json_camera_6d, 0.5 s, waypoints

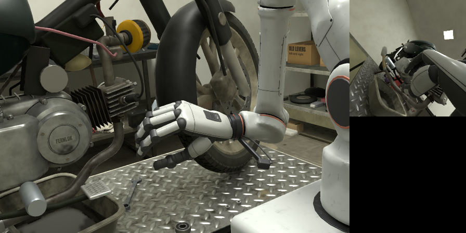R -52 92 863, -81 55 22, -56 -59 -58, 42, tips 22 35 176, 30 98 178, 6 99 178, -18 99 173, -39 102 155. Camera 550, -8 -96 -28
{"arm": {"position": [-0.052, 0.092, 0.863], "rotation": [0.187, 0.590, -0.785, -0.561, -0.592, -0.579], "gripper": 0.042, "thumb": [0.022, 0.035, 0.176], "index": [0.030, 0.098, 0.178], "middle": [0.006, 0.099, 0.178], "ring": [-0.018, 0.099, 0.173], "little": [-0.039, 0.102, 0.155]}}

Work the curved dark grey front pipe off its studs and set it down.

{"arm": {"position": [-0.156, 0.128, 0.971], "rotation": [-0.351, 0.482, -0.803, -0.414, -0.849, -0.328], "gripper": 0.042, "thumb": [0.022, 0.035, 0.176], "index": [0.030, 0.098, 0.178], "middle": [0.006, 0.099, 0.178], "ring": [-0.018, 0.098, 0.173], "little": [-0.039, 0.102, 0.155]}}
